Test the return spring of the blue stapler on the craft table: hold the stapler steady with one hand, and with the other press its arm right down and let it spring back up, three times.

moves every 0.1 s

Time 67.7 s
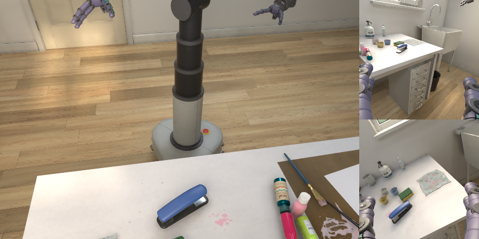C543 R448576419498529404404527511084t500450596i508549597m492549597e483521451 L582614509441507420419499559083t500550596i508451597m492451597e602563570

hold
R500501500 L500501500
R500505500e500506500 L500505500e500506500
R500511500e500512500 L500511500e500512500
R500517500e500517500 L500516500e500517500
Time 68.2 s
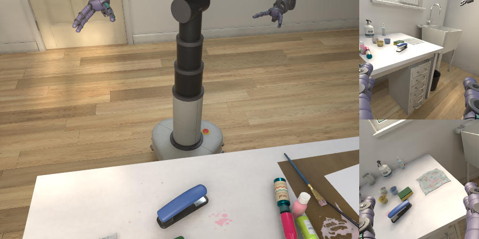C543 R448580419498529404404527511084t500450596i508549597m492549597e483523451 L582618509441507420420499559083t500550596i508451597m492451597e602566570

R500521500e498520499 L500521500e500521499
R500524500e496522498 L500524500e500524498
R500523500e497522498 L500523500e500523499
R500521500e499521500 L500521500e500521500
R500520501e500520501 L500520500e500520500
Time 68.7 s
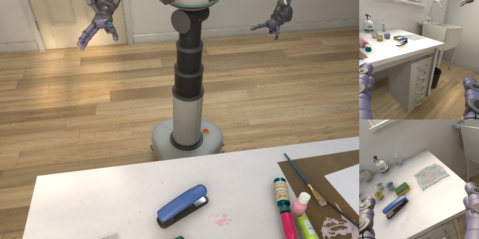C543 R448592419498529404404527511084t500450596i508549597m492549597e482535450 L582630509441507420419499559083t500550596i508451597m492451597e602578570

R500520501e500521500 L500520500e500520500
R500519500e501520500 L500519500e500519500
R500520500e500520500 L500520500e500520500
R500519500e500520500 L499519500e500520500
R499518500e501519501 L499518500e500519501
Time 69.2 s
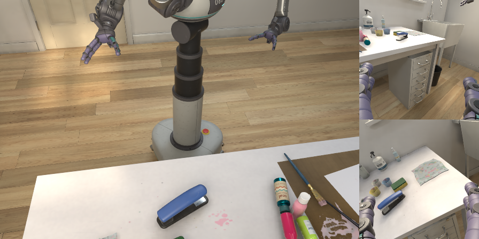C543 R448603420498529404404527511084t500450596i508549597m492549597e482546450 L582641509441507420420499559083t500550596i508451597m492451597e602588570

R499519500e501520501 L500519501e500519500
R500522500e499522500 L500522501e500522500
R500522500e499522499 L500522500e500522500
R500520500e500520500 L500520500e500520500
R500520500e500520500 L500519500e500520500
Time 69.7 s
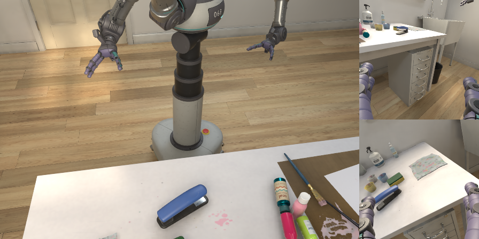C543 R448614419498529404404527511084t500450596i508549597m492549597e482557450 L582652509441507420419499559083t500550596i508451597m492451597e602600570

R500519500e501520500 L500519500e500520500
R500519500e501520501 L500519500e500520500
R500519500e501520501 L500519500e500520500
R500517500e503519502 L500517500e500518501
R500512500e505516503 L500512500e499514502
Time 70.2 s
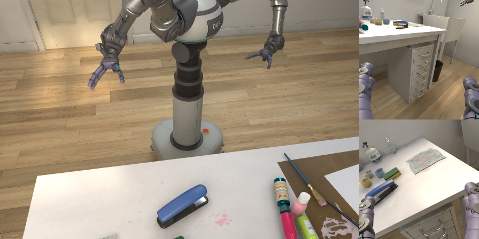C543 R448624419498529404404527511084t500450596i508549597m492549597e482568451 L582662509441507420420499559083t500550596i508451597m492451597e602610570

R500506501e503509502 L500507500
hold
hold
hold
hold
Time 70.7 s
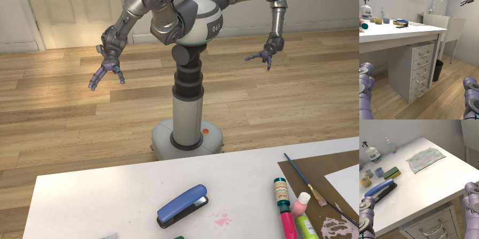C543 R448625420498529404404527511084t500450596i508549597m492549597e483570451 L582663509441507420419499559083t500550596i508451597m492451597e602612570

R503503490499498504500t500502500i500499500m500499500e505507491
R506506479498495508500t500505500i500495500m500495500e510513484
R510509469498493511500t500508500i500492500m500492500e509514484 L500500500
R513511464497491514500t500510500i500490500m500490500e507513486
R515512464496490515500t500510500i500490500m500490500e506514487
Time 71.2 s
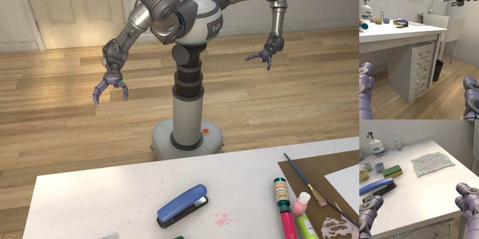C543 R453629405504525403400509498068t500460596i508539597m492539597e487575445 L582663509441507420419499559083t500550596i508451597m492451597e602612570

R516513466496490516500t500508500i500489500m500489500
R517513469497491516500t500506500i500489500m500489500
R517512471497491516500t500505500i500496500m500496500e503511491
R517512473497490515500t500506500i500496500m500496500
R517512475496490515500t500503500i500500499m500500499
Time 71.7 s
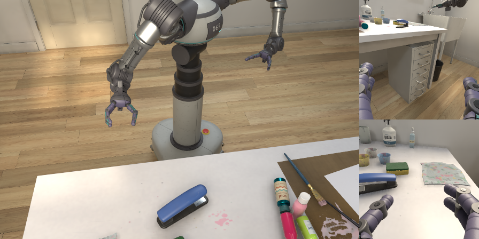C543 R462636389515522404404479480048t500469597i508529597m492529597e489582439 L582663509441507420419499559083t500550596i508451597m492451597e602612570

R518512477496490516500t500507500i500490499m500490499
R518512479497490516500t500497500i500499500m500499500
R518512481497490515500t500500499i500499500m500499500
R518512482497490515500t500505499i500498500m500498500
R518512483497491516500t500522495i500486497m500486497
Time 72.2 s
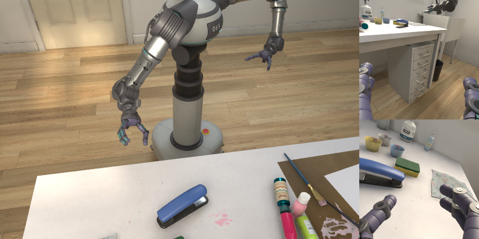C543 R472643378526522406420451466039t500474596i508524597m492524597e493590435 L582663509441507420419499559083t500550596i508451597m492451597e602612570

R518512485496491516500t500501500i500501500m500501500
R518511486496490515500
R518511487497490515500
R518511488497490516500
R517511489497490516500
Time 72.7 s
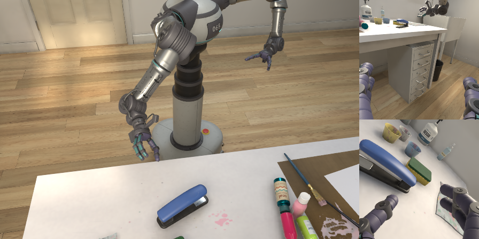C543 R483649371536525410445428458041t500473596i508526597m492526597e499598432 L582663509441507420419499559083t500550596i508451597m492451597e602612570

R517510489497490516500
R516510489496491515500
R516510490496491515500e511516499
R515510491497490516500e511518499
R515509491497490516500
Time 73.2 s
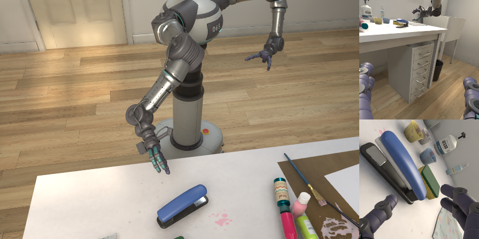C543 R491655365544532416476414455042t500473596i508526597m492526597e504607432 L582663509441507420419499559083t500550596i508451597m492451597e602612570

R514509490497490515500
R513508490496490515500
R512508490496491516500
R511508490497491516500
R510507490497491515500
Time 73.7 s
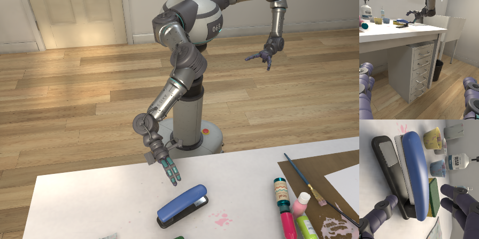C543 R498660360548540422510409460042t500473596i508526597m492526597e507614432 L582663509441507420419499559083t500550596i508451597m492451597e602612570

R507505491497492512500
R505504493498494509500
R503502496499497505500
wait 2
R499500501500500500500
R500500500
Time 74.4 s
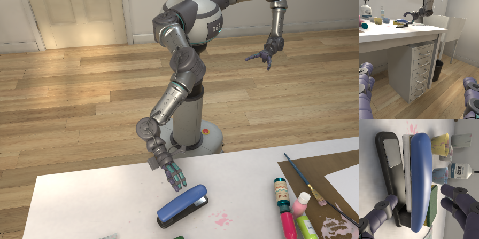C543 R500661358549544424523410463042t500473596i508526597m492526597e507617431 L582663509441507420419499559083t500550596i508451597m492451597e602612570

R503502496
R506504492
R508507487
R510509484
R509508486
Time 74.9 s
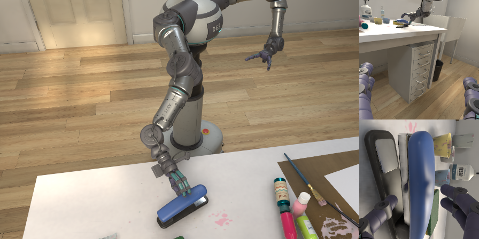C543 R504664352549544424523410463042t500473596i508526597m492526597e503622431 L582663509441507420419499559083t500550596i508451597m492451597e602612570

R507506490
R504503494
hold
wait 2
Rt500504500i500497500m500497500
Rt500507500i500493500m500493500
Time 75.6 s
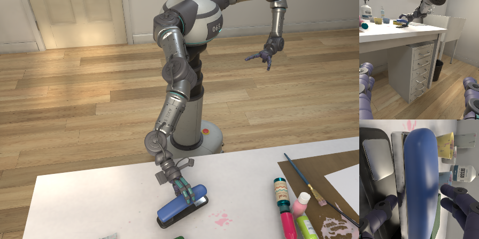C543 R506666349549544424523410463041t500474596i508526597m492526597e501625430 L582663509441507420419499559083t500550596i508451597m492451597e602612570

Rt500510500i500490500m500490500
Rt500511500i500489500m500489500
Rt500515495i500489497m500490497
Rt500528485i500477491m500478491
Rt500536473i500468483m500470484
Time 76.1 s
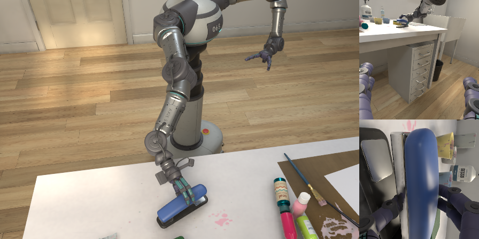C543 R506666349549543424523410463027t500482596i508520597m492520597e501625430 L582663509441507420419499559083t500550596i508451597m492451597e602612570

Rt500533475
Rt500534475i500466482m500467482
Rt500533476
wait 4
R499499501
hold
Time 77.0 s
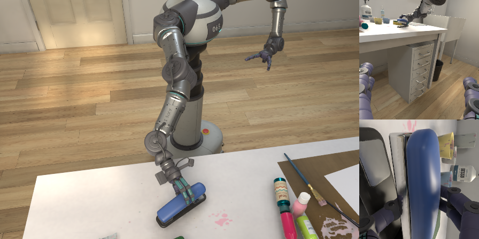C543 R506666349549543424523410463025t500484594i508520597m492519597e501625430 L582663509441507420419499559083t500550596i508451597m492451597e602612570

hold
hold
R500494501500502500500
R501489502500505500500
R501489503500510500500
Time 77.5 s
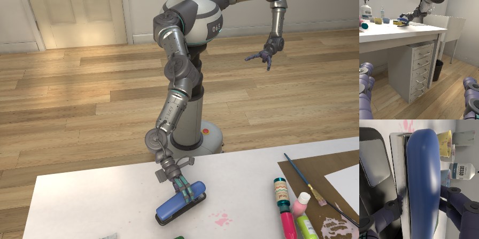C543 R506664350546543423522410462025t500484594i508520597m492519597e503622431 L582663509441507420419499559083t500550596i508451597m492451597e602612570

R501491504500515500500
R501493505500517500500t500532477i500466481m500467481
R501493507500518501500
R501495507500518501500
R501497507500518500500
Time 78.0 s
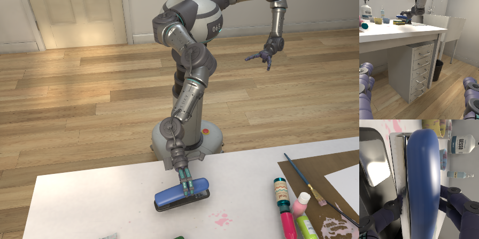C543 R506660352520544412510410458025t500484594i508520597m492519597e516615435 L582663509441507420419499559083t500550596i508451597m492451597e602612570

R501499507500518500500
R501499507500517500500
R501501507500517500500
R501502506500518500500
R501504506500518501500
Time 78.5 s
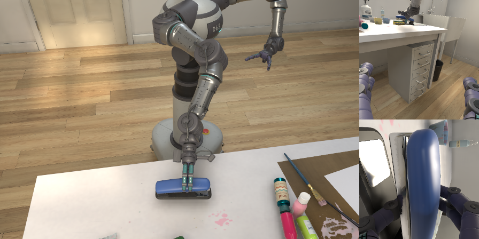C543 R506661356491544411495410457025t500484594i508520597m492519597e525616441 L582663509441507420419499559083t500550596i508451597m492451597e602612570

R501505505500517501500
R501507504500516500500
R501507504500514500500
R501507503500509500500
R501507501t500526486i500473488m500473488
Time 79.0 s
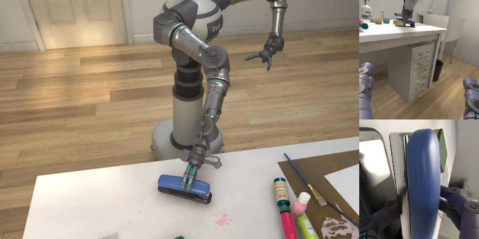C543 R506665358467544416484410459025t500484594i508520597m492519597e528623444 L582663509441507420419499559083t500550596i508451597m492451597e602612570

R500504500t500510497i500490498m500490498
Rt500499500i500500501m500500501
Ri500501500m500501500
hold
Rt500501499i500501499m500501499
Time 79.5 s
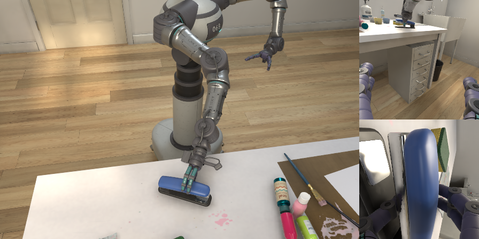C543 R506666358467544416484410459030t500480595i508521597m492521597e528625444 L582663509441507420419499559083t500550596i508451597m492451597e602612570

Rt500499500i500503500m500503500
Rt500495500i500505500m500505500
Rt500494501m500505500
Rt500494501
Rt500497501
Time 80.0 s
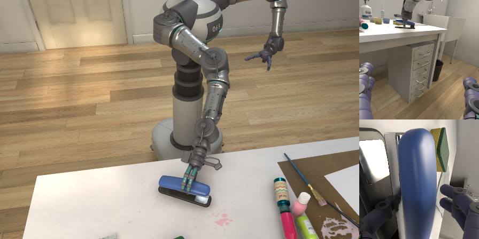C543 R506666358467544416484410459041t500474596i508526597m492526597e528625444 L582663509441507420419499559083t500550596i508451597m492451597e602612570

hold
R500499501
R502497505
R504495510
R505492516
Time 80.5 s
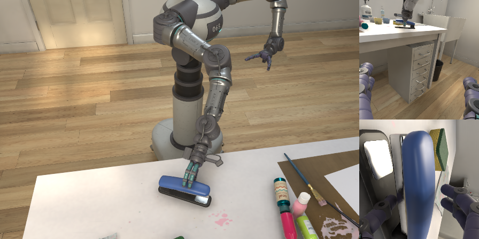C543 R507664361467544416484410459043t500473596i508526597m492526597e530623446 L582663509441507420419499559083t500550596i508451597m492451597e602612570

R506490519t500498500i500502500m500502500
R506491517t500495500i500505500m500505500
R505493512t500494500i500507500m500507500
R503496507
Ri500503500
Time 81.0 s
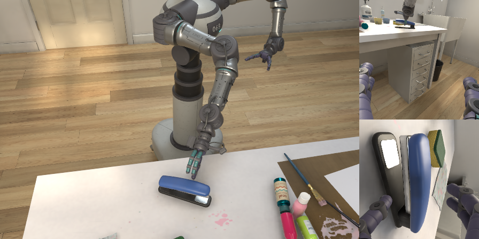C543 R510661368467544416484410459055t500467596i508533597m492533597e536619452 L582663509441507420419499559083t500550596i508451597m492451597e602612570

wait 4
R500500499
hold
hold
hold
R496500504501498496500
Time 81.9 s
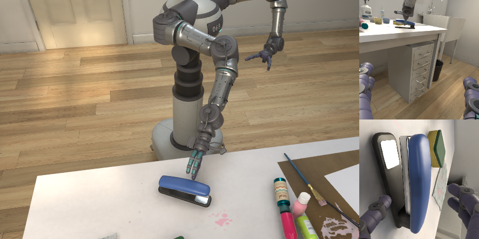C543 R510661367467544416484410459056t500466596i508533597m492533597e536619452 L582663509441507420419499559083t500550596i508451597m492451597e602612570

R491500507503497492500
R486500510505496488500
R482500510506495484500e481464485
R480500510506495483500e472463481
R479500509506495483500e463464479
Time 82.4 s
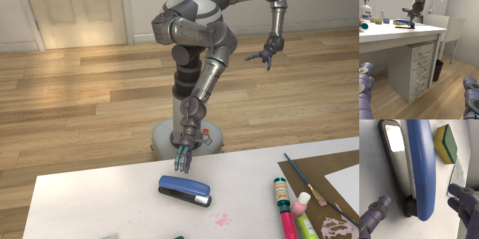C543 R502661372485556419468420450056t500466596i508533597m492533597e528603446 L582663509441507420419499559083t500550596i508451597m492451597e602612570

R479500507506494483500e456468479
R479500505506494482500e450473481
R479499503507494482500e444478484
R479499502507494483500e440483488
R480500500506494483500
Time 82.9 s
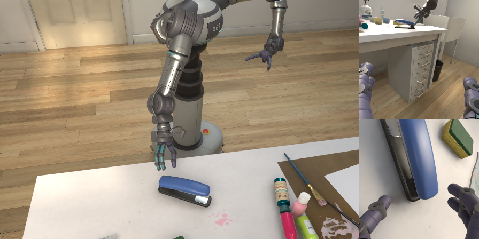C543 R491661375514566426450440437056t500466596i508533597m492533597e500589437 L582663509441507420419499559083t500550596i508451597m492451597e602612570

R482500499506495483500
R484501498506495483500
R486502497506494484500
R488503496506494484500
R491504495506494483500
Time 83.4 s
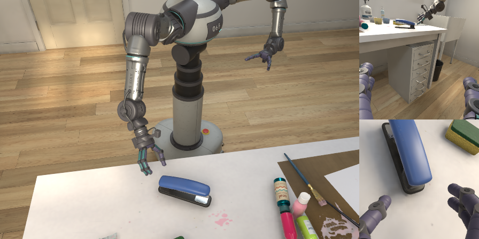C543 R484662373542564436442465427056t500466596i508533597m492533597e475592436 L582663509441507420419499559083t500550596i508451597m492451597e602612570

R495505495506494483500
R498505495507494484500
R501504495506495486500
R502504496504497490500
R501502498502498495500
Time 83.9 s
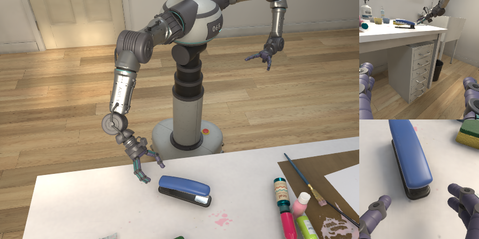C543 R483665371564556447443489419056t500466596i508533597m492533597e469604433 L582663509441507420419499559083t500550596i508451597m492451597e602612570

R500500499500499498500
hold
hold
R505503498
R510506495t500503500i500499500m500498500
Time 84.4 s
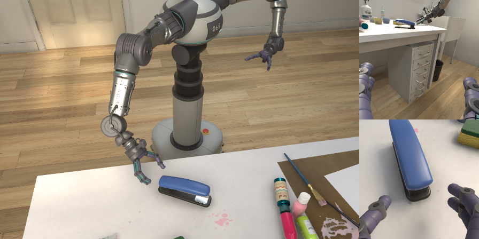C543 R484665370565555448443490418056t500466596i508533597m492533597e469605433 L582663509441507420419499559083t500550596i508451597m492451597e602612570

R513509491t500506500i500495500m500495500
R515511489500501500500t500509500i500492500m500491500
R513511490t500510500i500489500m500489500
R510508493i500489500m500489500
R505504496t500506500i500488500m500488500
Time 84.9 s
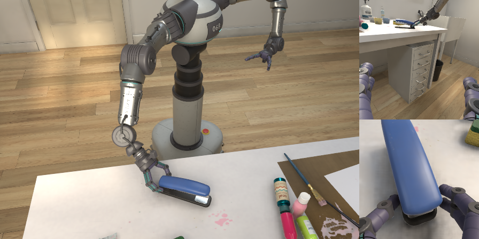C543 R491670366565555447443490419034t500477596i508523597m492522597e472613431 L582663509441507420419499559083t500550596i508451597m492451597e602612570

Rt500505500i500492500m500492500
Rt500501500i500495500m500495500
Rt500508498i500494498m500494498
Rt500524489i500482492m500482492
Rt500535477i500472485m500472485
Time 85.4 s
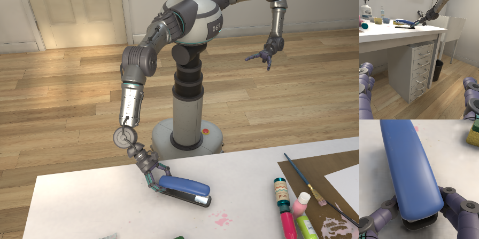C543 R491671365565555447443490419024t500480596i508515596m492516596e472613431 L582663509441507420419499559083t500550596i508451597m492451597e602612570

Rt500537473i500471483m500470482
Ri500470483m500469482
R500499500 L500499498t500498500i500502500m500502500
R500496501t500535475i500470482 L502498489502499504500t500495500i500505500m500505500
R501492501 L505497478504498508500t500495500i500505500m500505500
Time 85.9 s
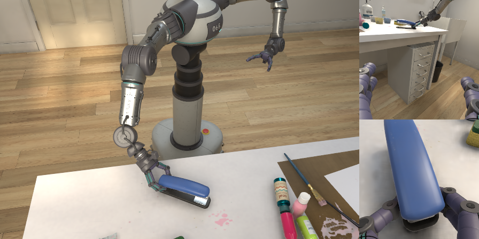C543 R491670365565555447443490419023t500482595i508515596m492516596e472613431 L582663506441506419419494558081t500547596i508454597m492454597e602612569

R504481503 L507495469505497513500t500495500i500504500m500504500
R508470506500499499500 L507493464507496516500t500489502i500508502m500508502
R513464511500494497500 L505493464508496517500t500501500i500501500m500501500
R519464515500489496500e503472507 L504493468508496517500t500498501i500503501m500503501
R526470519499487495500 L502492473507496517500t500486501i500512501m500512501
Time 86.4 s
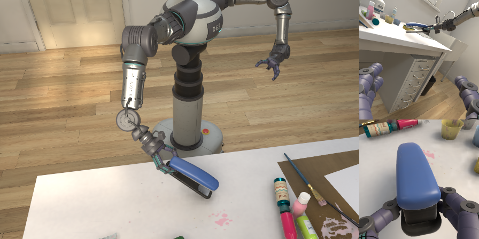C543 R499654371572552455451492413022t500482595i508515596m492515596e473599433 L585659487446500416422463550070t500541597i508460598m492460598e602614556

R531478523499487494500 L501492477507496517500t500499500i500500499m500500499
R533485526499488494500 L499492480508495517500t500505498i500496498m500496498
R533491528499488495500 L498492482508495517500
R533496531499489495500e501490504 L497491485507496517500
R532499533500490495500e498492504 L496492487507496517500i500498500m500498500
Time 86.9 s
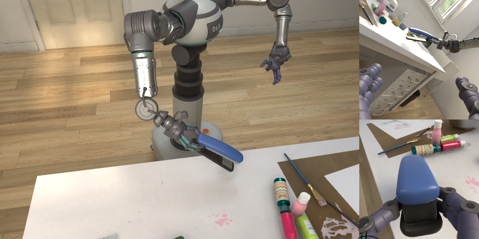C543 R517649386585544471470494405022t500483595i508515597m492515596e475590436 L585655477453496412435434537073t500542596i508459597m492459597e601614551

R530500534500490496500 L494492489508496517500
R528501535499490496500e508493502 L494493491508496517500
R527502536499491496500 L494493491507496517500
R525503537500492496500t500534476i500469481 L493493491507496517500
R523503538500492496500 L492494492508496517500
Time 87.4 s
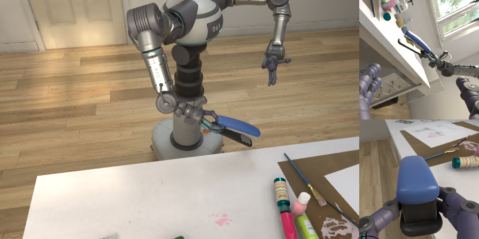C543 R532650405592538485486495401022t500483595i508515597m492515596e477587438 L581651472462495408458412522074t500543596i508458597m492458597e600612549

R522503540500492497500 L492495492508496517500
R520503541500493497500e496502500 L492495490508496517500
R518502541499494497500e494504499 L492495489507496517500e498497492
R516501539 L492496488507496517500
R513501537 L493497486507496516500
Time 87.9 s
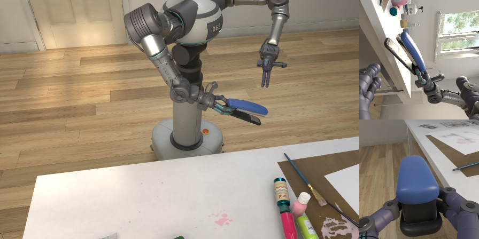C543 R542651427594534494496494400022t500482595i508515597m492515596e476588437 L577649466470498405488401506074t500543596i508458597m492458597e599611546

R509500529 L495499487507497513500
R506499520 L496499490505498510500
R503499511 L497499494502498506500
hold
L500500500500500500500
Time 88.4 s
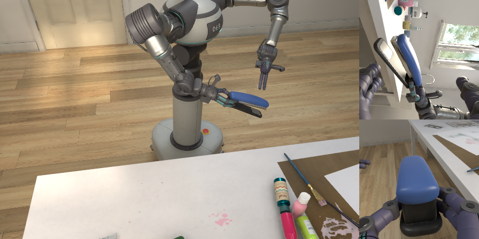C543 R544651435594534494496494400022t500482595i508515597m492515596e477588437 L576649462473499404500400500074t500543596i508458597m492458597e598612543

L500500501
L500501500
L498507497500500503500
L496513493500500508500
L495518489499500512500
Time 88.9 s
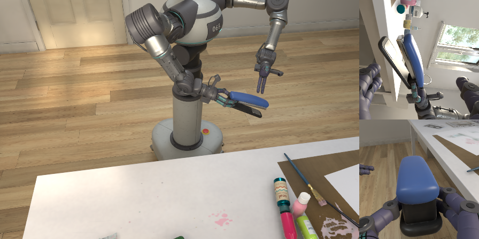C543 R544651434594534494496494400022t500482595i508515597m492515596e477588437 L575653460473497404508400500074t500543596i508458597m492458597e598615541

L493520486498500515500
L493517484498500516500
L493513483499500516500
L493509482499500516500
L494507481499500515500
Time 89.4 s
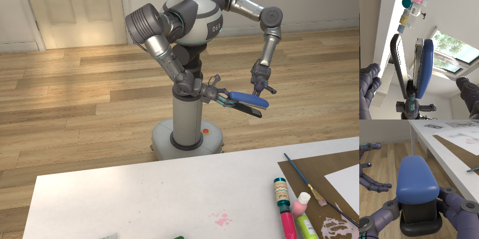C543 R544651434594534494496494400022t500482595i508515597m492515596e477588437 L571660451475487404537407503074t500543596i508458597m492458597e593628533

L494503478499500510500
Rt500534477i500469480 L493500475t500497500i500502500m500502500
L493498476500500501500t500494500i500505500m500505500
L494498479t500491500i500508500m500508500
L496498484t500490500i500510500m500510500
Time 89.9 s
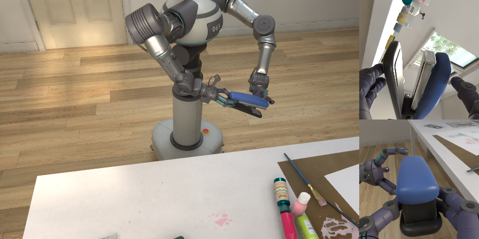C543 R544651434594534494496494400022t500482595i508515597m492515596e477588437 L568660439476485404543410504061t500536596i508464597m492464597e584633524

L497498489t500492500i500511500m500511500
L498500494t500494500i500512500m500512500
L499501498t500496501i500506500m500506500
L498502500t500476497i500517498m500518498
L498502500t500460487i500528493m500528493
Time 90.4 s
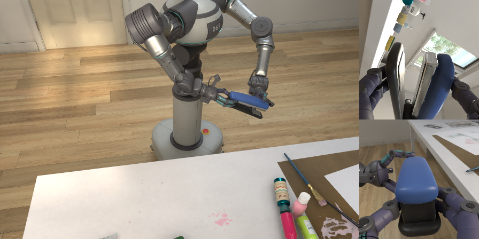C543 R544651434594534494495494400022t500482595i508515596m492515596e477588437 L567661436476485404543410504046t500530596i508473597m492472597e582634522

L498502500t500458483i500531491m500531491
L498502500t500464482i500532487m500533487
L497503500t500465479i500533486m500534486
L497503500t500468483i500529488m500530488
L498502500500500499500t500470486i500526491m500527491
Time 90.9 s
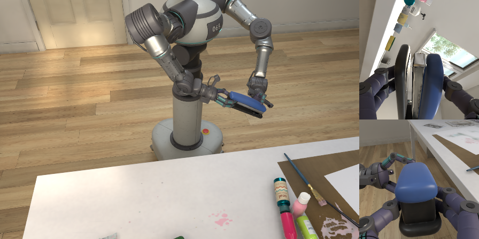C543 R544652434594534494495494400022t500482595i508515596m492515596e477588437 L567662436476484404544410504036t500525595i508478596m492478596e581635521

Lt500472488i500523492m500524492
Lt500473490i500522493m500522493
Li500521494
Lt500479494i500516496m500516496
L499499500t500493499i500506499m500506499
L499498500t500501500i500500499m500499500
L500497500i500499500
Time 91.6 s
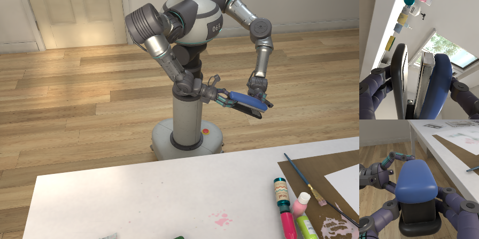C543 R544651434594534494495494400022t500482595i508515596m492515596e477588437 L567662436476485404543410504049t500534595i508473597m492473597e581635522

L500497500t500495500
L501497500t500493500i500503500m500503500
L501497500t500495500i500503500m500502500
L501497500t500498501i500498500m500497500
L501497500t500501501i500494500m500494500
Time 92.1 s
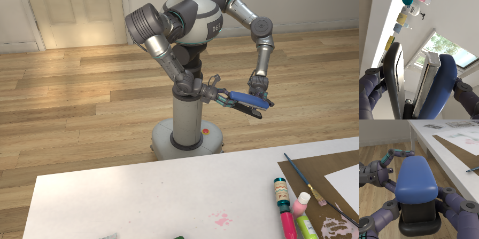C543 R544651434594534494495494400022t500482595i508515596m492515596e477588437 L567661436476485404543410504056t500536595i508468597m492468597e582634522

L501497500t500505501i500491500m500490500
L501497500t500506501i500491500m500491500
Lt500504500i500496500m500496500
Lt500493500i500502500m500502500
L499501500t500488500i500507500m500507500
